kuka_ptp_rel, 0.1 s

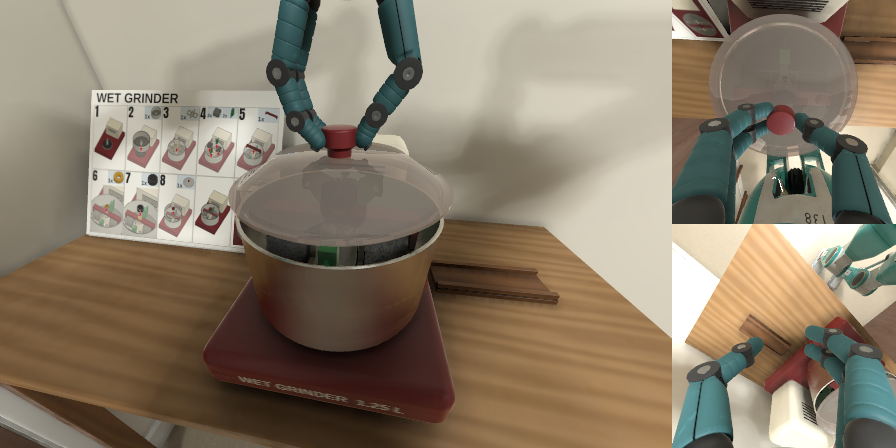R joints 85 91 -61 136 -77 87 124, 325 -261 237, 0 1 -100, -54 84 0, 46, tips 0 -32 146, 12 31 146, -12 31 147. L joints 103 34 -69 99 -84 95 -15, 406 -19 242, -1 1 -100, -21 -98 -1, 21, tips 0 18 145, 12 -19 146, -12 -20 146. Torso joints 466. Base. Head -2 32. Camera 197 -4 276, 85 -4 -53, -4 -100 0

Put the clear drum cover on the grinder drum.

R: PTP_REL {A1 0.03, A2 -0.06, A3 0.00, A4 0.01, A5 0.00, A6 0.03, A7 0.07}
R: GRIP(46.1)
L: PTP_REL {A1 -0.46, A2 -0.02, A3 -0.28, A4 0.20, A5 -0.48, A6 -0.36, A7 0.03}
L: GRIP(6.2)
